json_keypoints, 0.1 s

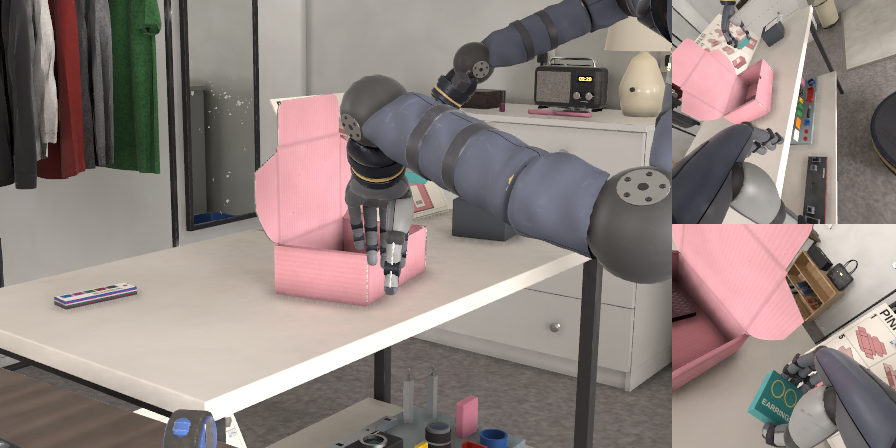R 453 -511 147, 0 -1 -100, 100 -6 0, 50, tips 16 13 124, 21 78 125, 4 78 125, -13 77 121, -28 75 109. L 464 126 130, 0 0 -100, 1 100 0, 96, tips 15 12 123, 21 -106 124, 4 -106 126, -13 -106 122, -28 -104 102. Base. Camera 431 1214 413, 9 -97 -21, -100 -9 0
{"right": {"points": [452.3, -510.0, 266.9, 417.9, -508.5, 146.8, 487.3, -512.9, 147.0], "thumb": [15.7, 13.5, 124.5], "index": [21.1, 78.2, 125.5], "middle": [3.5, 77.8, 125.0], "ring": [-12.9, 77.2, 121.2], "little": [-27.8, 74.8, 108.9]}, "left": {"points": [464.5, 126.8, 249.9, 464.5, 184.5, 129.7, 463.9, 68.5, 130.1], "thumb": [14.8, 12.0, 123.0], "index": [21.0, -105.5, 124.3], "middle": [4.0, -105.9, 125.8], "ring": [-12.5, -106.4, 121.6], "little": [-28.0, -104.2, 102.3]}, "base": [0.0, 0.0, 0.000]}

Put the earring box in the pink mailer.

{"right": {"points": [449.4, -477.2, 269.7, 422.2, -479.4, 149.7, 477.0, -474.2, 149.8], "thumb": [14.7, 31.5, 121.5], "index": [21.0, 68.6, 124.3], "middle": [3.7, 72.3, 123.8], "ring": [-12.7, 74.9, 120.8], "little": [-27.7, 74.7, 108.9]}, "left": {"points": [464.6, 126.8, 249.8, 464.7, 184.4, 129.7, 464.1, 68.4, 130.0], "thumb": [14.7, 12.3, 123.5], "index": [21.1, -105.4, 124.5], "middle": [4.0, -106.1, 125.8], "ring": [-12.4, -106.3, 121.6], "little": [-28.2, -104.2, 102.8]}, "base": [-0.3, 0.0, 0.000]}
